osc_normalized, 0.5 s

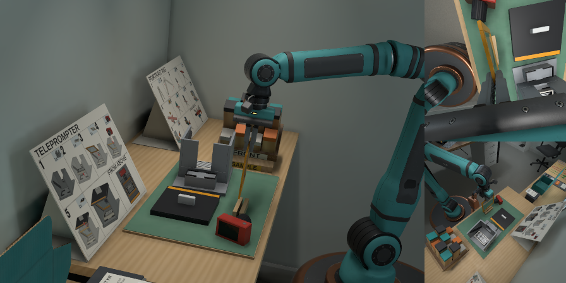R 520 72 970, 5 6 -100, 98 -22 3, 4. Base. Camera 764 1563 1542, -9 -93 -35, -99 6 10

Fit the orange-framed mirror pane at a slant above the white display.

[0.092, -0.440, 0.365, 0.019, -0.246, 0.510, 0.99, 0.000, 0.000, 0.000]
